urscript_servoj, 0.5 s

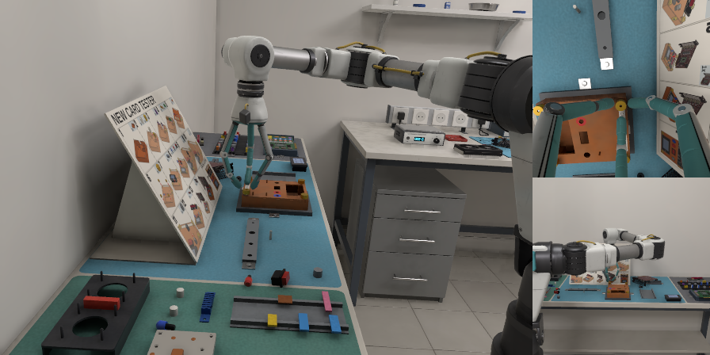R joints 101 77 -92 98 -88 94 -113, 486 -416 68, 0 0 -100, 69 -72 0, 24, tips 0 -19 199, 16 9 200, -16 10 200. Torso joints 289. Base. Camera 647 548 398, -20 -93 -31, -98 19 6
servoj([1.7610, 1.3395, -1.6033, 1.7038, -1.5410, 1.6373, -1.9737])
rq_move(220)
set_thumb([0.000, -0.019, 0.199])
set_index([0.016, 0.009, 0.200])
set_middle([-0.016, 0.010, 0.200])
set_torso([0.289])
set_base([0.000, 0.000, 0.0000])

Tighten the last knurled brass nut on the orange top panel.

servoj([1.7301, 1.3447, -1.6127, 1.7089, -1.5537, 1.5986, -1.9729])
